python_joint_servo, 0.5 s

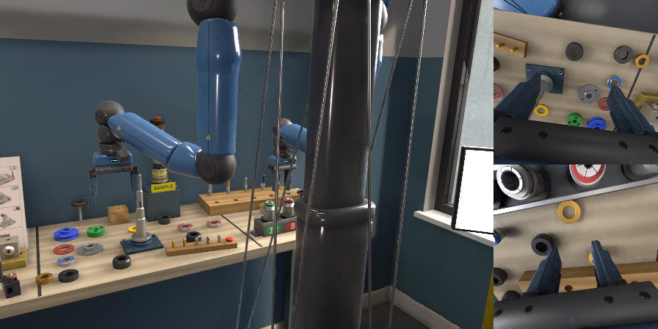R joints -5 -1 101 0 -100 2, 429 -187 120, 0 -1 -100, -6 100 -1, 44. L joints 45 -7 122 0 -115 -45, 291 424 203, 0 0 -100, 0 100 0, 94. Torso joints 845. Base. Camera -784 538 548, 88 -42 -24, -43 -90 2
right.servo_j([-0.086, -0.016, 1.759, -0.006, -1.747, 0.029])
right.gripper.move(0.044)
left.servo_j([0.780, -0.124, 2.137, 0.000, -2.009, -0.781])
left.gripper.move(0.094)
torso.move(0.845)
base.move(0.000, 0.000, 0.000)

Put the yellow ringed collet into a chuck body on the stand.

right.servo_j([-0.160, 0.173, 1.373, -0.003, -1.546, 0.104])
left.servo_j([0.782, -0.126, 2.139, 0.000, -2.009, -0.782])
